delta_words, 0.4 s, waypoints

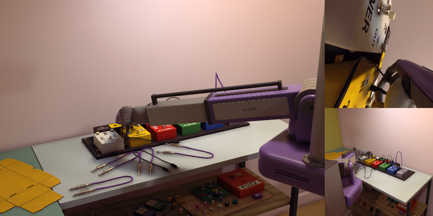R -151 720 1795, 48 50 72, -83 0 56, 0, tips 16 37 105, 19 56 103, 7 33 71, -8 29 65, -17 31 57. Base. Camera 797, -1 34 94, 100 2 0

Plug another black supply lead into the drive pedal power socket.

R right 1 up 2 away 2 tipaway 0 open 11t501489499i497514502m499504515r499502512l500501510 B500500500
